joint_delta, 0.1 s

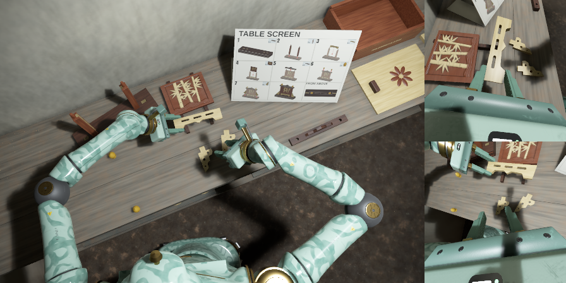R joints 94 63 -79 123 -107 70 3, 477 -169 209, 30 52 -80, 64 -73 -24, 42. L joints 90 21 -94 73 122 -47 149, 610 -23 104, 18 -69 -70, -98 -17 -8, 39. Torso joints 289. Base. Camera 233 -112 1212, 26 -2 -96, -10 -100 0

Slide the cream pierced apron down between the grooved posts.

R511474512432609556396497 L510529534564503462410490 B500500500
